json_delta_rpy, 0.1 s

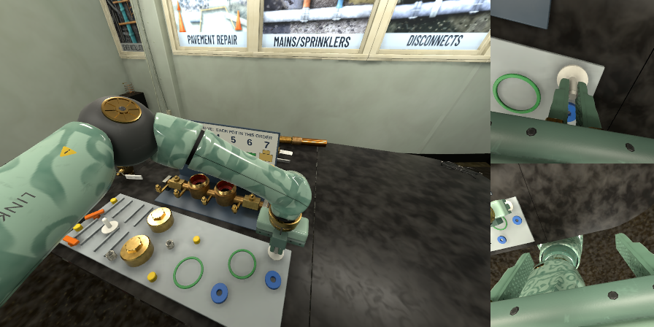R 339 -285 407, 0 -1 -100, -25 -97 0, 110. L 465 -52 48, 0 1 -100, -22 -98 -1, 10. Base. Head 6 36. Camera 216 8 499, 80 8 -59, 10 -100 0

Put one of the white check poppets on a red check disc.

{"left": {"position": {"x": -0.3, "y": -0.1, "z": 7.7}, "grip": 0.05}}
